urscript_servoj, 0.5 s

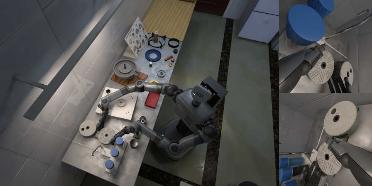R joints 48 64 -45 50 -44 66 -139, 690 -317 940, 4 99 -15, 70 -14 -70, 31, tips 59 103 74, 33 143 96, 6 157 96, -22 148 92. L joints 65 -1 -56 66 15 -55 172, 686 -264 938, 47 -86 -18, -55 -45 70, 30, tips 58 -103 74, 33 -143 97, 6 -156 98, -22 -148 92. Torso joints 544. Base. Camera 754 260 2293, -30 -44 -85, -82 57 0
servoj([0.8302, 1.1230, -0.7864, 0.8714, -0.7627, 1.1495, -2.4231]) # right
rq_move(174) # right
set_thumb([0.059, 0.103, 0.074]) # right
set_index([0.033, 0.143, 0.096]) # right
set_middle([0.006, 0.157, 0.096]) # right
set_ring([-0.022, 0.148, 0.092]) # right
servoj([1.1280, -0.0231, -0.9707, 1.1454, 0.2660, -0.9668, 2.9959]) # left
rq_move(176) # left
set_thumb([0.058, -0.103, 0.074]) # left
set_index([0.033, -0.143, 0.097]) # left
set_middle([0.006, -0.156, 0.098]) # left
set_ring([-0.022, -0.148, 0.092]) # left
set_torso([0.544])
set_base([0.000, 0.000, 0.0000])

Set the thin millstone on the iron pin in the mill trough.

servoj([0.8893, 1.1958, -0.7528, 0.9074, -0.7179, 1.2421, -2.3222]) # right
rq_move(215) # right
set_thumb([0.058, 0.103, 0.074]) # right
set_index([0.034, 0.143, 0.096]) # right
set_middle([0.006, 0.133, 0.118]) # right
set_ring([-0.020, 0.125, 0.113]) # right
servoj([1.2691, -0.0209, -0.9371, 1.1475, 0.4053, -0.9144, 2.9649]) # left
rq_move(215) # left
set_middle([0.006, -0.134, 0.119]) # left
set_ring([-0.020, -0.129, 0.111]) # left
set_torso([0.546])
set_base([0.000, 0.000, -0.0001])
